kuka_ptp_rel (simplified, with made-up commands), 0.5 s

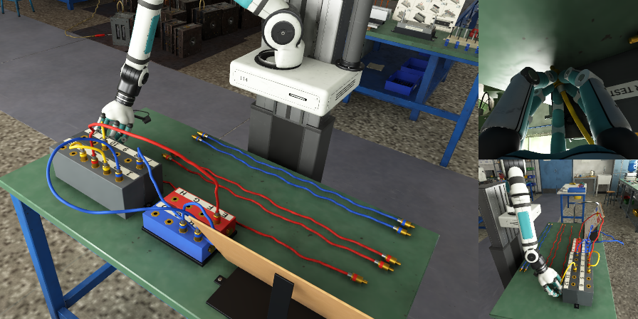R joints 57 50 114 104 21 -168, 430 -404 42, 48 -10 -87, 87 20 45, 18, tips 0 -16 147, 14 -4 148, 11 14 148, -10 14 148, -14 -4 148. Torso joints 796. Base. Camera 1144 564 798, -70 -44 -57, -57 82 6

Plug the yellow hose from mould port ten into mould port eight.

PTP_REL {A1 -1.93, A2 -9.22, A3 6.49, A4 -17.20, A5 -5.72, A6 26.25}
GRIP(0.0)
SET_thumb({thumb_x 0.0, thumb_y 13.0, thumb_z -6.4})
SET_index({index_x -12.5, index_y 3.6, index_z -9.6})
SET_middle({middle_x -10.8, middle_y -15.2, middle_z -9.8})
SET_ring({ring_x 11.1, ring_y -14.6, ring_z -9.8})
SET_little({little_x 11.8, little_y 3.5, little_z -10.5})
